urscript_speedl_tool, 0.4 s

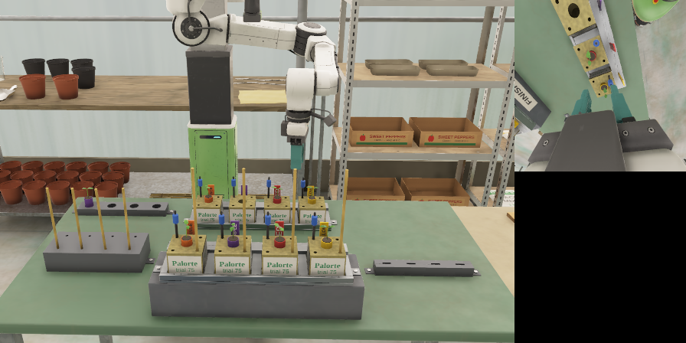R 111 544 1275, 0 100 0, 20 0 98, 38. Base. Camera 738, 0 41 91, 100 0 0

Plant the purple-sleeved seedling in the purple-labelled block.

speedl(in_tool([0.239, -0.025, -0.017, 0.01, 0.01, -0.08]), a=5)
rq_move(151)
set_base([0.000, 0.000, 0.000])
